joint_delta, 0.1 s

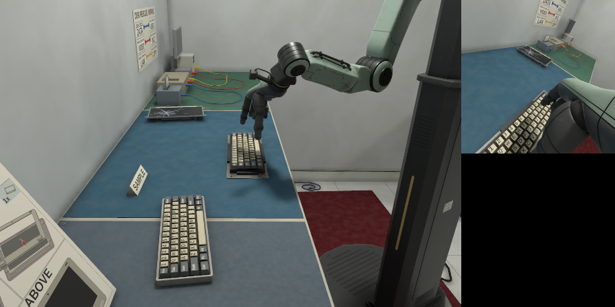R joints -92 15 94 -40 -105 99, 199 517 122, 5 22 -97, 97 -25 -1, 83, tips 20 -14 147, 20 125 148, 8 52 90, -13 48 80. Torso joints 780. Base. Camera -682 1119 505, 78 -47 -41, -52 -86 0

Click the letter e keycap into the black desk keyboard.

R487435616478555446501t500500500i500500500m500500500r500500500 B500500500
